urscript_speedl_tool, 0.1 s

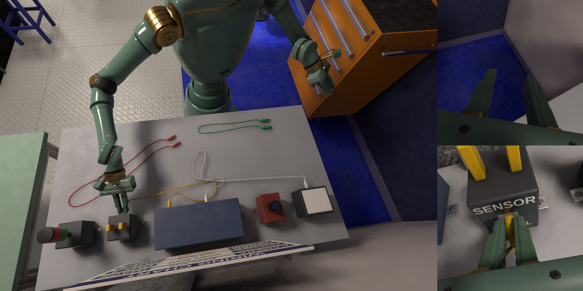R -316 787 71, 12 57 -81, -99 0 -15, 11. L 498 669 547, 72 57 -39, -47 -2 -88, 33. Base. Camera 840, 4 92 39, 100 -4 0

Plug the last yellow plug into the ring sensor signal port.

speedl(in_tool([0.000, 0.000, 0.000, 0.00, 0.00, 0.00]), a=5) # right
rq_move(185) # right
speedl(in_tool([0.000, 0.000, 0.000, 0.00, 0.00, 0.00]), a=5) # left
rq_move(178) # left
set_base([0.000, 0.000, 0.00])
